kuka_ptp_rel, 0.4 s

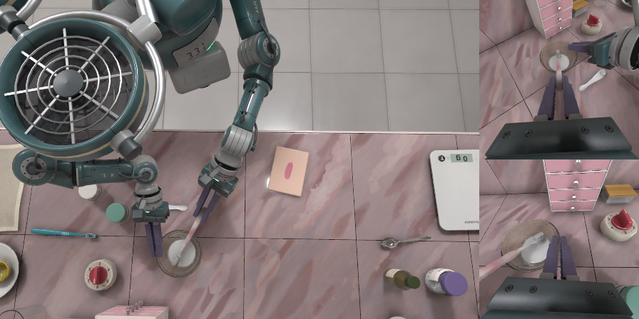R joints 39 74 -74 123 4 -83 -63, 363 -398 48, 61 -55 -57, -73 -68 -12, 5. L joints 63 -18 -66 53 63 -51 162, 381 -250 101, 17 -73 -67, -97 -23 0, 13. Torso joints 571. Camera 513 -226 1012, -18 15 -97, 70 72 -2

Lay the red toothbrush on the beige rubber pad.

R: PTP_REL {A1 -0.09, A2 -0.07, A3 -0.06, A4 0.00, A5 -0.11, A6 -0.05, A7 0.10}
R: GRIP(38.3)
L: PTP_REL {A1 1.86, A2 7.16, A3 2.29, A4 11.37, A5 -0.29, A6 -3.28, A7 5.53}
L: GRIP(8.1)
